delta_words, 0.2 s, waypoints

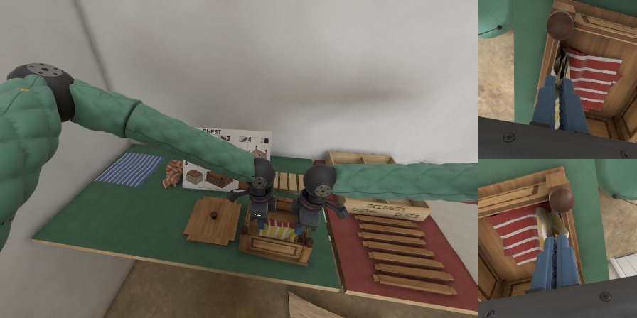R 188 564 376, -11 99 -3, -21 -5 -98, 2. L 74 565 398, 9 99 -7, 22 5 98, 6. Camera 718, 0 60 80, 100 0 0

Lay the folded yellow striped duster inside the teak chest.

R down 1 away 1 tipaway 0 close 2 L down 1 away 1 close 2
